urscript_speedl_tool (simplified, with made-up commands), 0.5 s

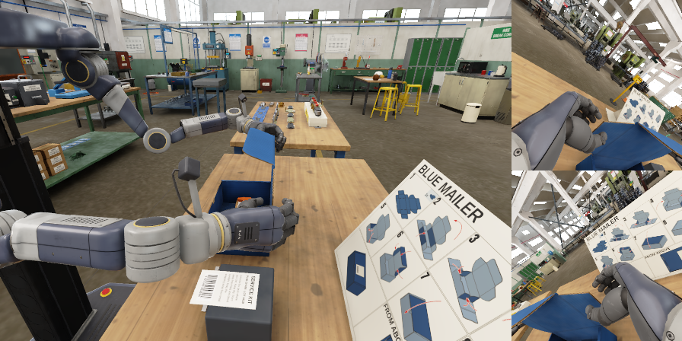R 31 263 427, 26 25 93, 96 0 -27, 35, tips 15 22 124, 21 72 126, 4 71 125, -13 71 122, -27 74 109. L 57 264 818, 13 24 -96, -99 0 -14, 25, tips 15 -27 124, 21 -67 125, 4 -67 125, -12 -68 122, -28 -70 109. Base. Camera 1262, 0 41 91, 100 0 0

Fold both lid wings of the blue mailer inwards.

right: speedl(in_tool([0.017, -0.014, 0.063, 0.00, 0.00, 0.00]), a=5)
right: rq_move(193)
right: set_thumb([0.000, 0.003, 0.000])
right: set_index([0.000, 0.001, 0.000])
right: set_middle([0.000, -0.001, 0.000])
right: set_ring([0.000, -0.001, 0.000])
right: set_little([0.000, 0.000, 0.000])
left: speedl(in_tool([0.016, 0.013, 0.062, 0.00, 0.00, 0.00]), a=5)
left: rq_move(189)
left: set_thumb([0.000, 0.000, 0.000])
left: set_index([0.000, 0.000, 0.000])
left: set_middle([0.000, 0.000, 0.000])
left: set_ring([0.000, 0.000, 0.000])
left: set_little([0.000, 0.000, 0.000])
set_base([0.000, 0.000, 0.000])
